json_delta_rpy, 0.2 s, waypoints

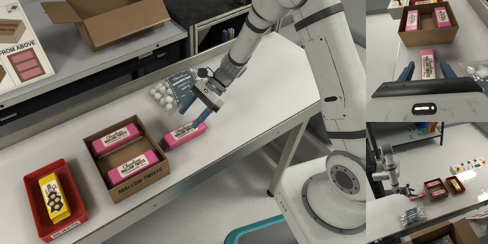R 324 -403 91, 76 22 -62, 27 -96 -1, 66. Base. Camera 485 198 784, -15 -64 -75, -96 28 -5

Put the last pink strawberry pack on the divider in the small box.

{"arm": {"position": {"x": 10.7, "y": 2.5, "z": -17.2}}}
